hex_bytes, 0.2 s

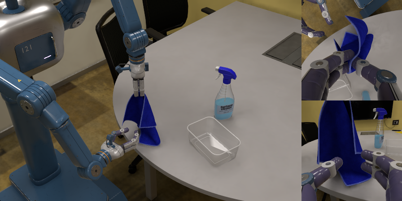R -114 988 1085, 59 0 81, 81 0 -59, 31, tips 0 -24 145, 12 24 147, -12 24 147. L -75 856 1179, 0 100 -1, -7 1 100, 0, tips 0 5 145, 12 -4 148, -12 -5 146. Camera 1109, -2 61 80, 100 3 0

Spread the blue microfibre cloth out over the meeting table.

7F586A920827801800BF7800800800800800800800800800800800800800800800FFF800800800800800800800800800
